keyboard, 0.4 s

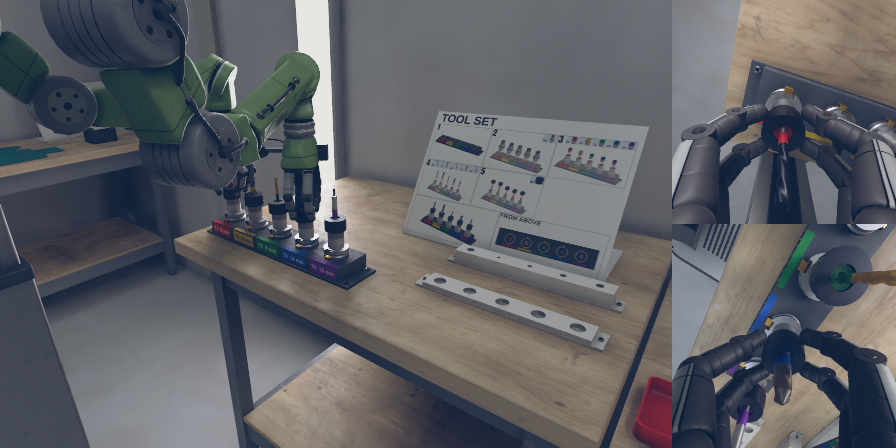R -75 311 840, 0 100 0, 14 0 99, 29, tips 19 -23 145, 18 22 145, -18 22 145, -18 -22 144. L -258 311 1003, 0 100 0, 91 0 -42, 30, tips 19 23 146, 18 -23 146, -18 -22 146, -18 24 146. Base. Camera 425, -1 38 93, 100 4 0

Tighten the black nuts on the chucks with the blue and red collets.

R> q45 z3 thumb 0 -1 1 index 0 2 1 middle 0 1 1 ring 0 -2 1 L> q45 z4 thumb 0 1 1 index 0 -1 1 middle 0 -2 0 ring 0 1 1
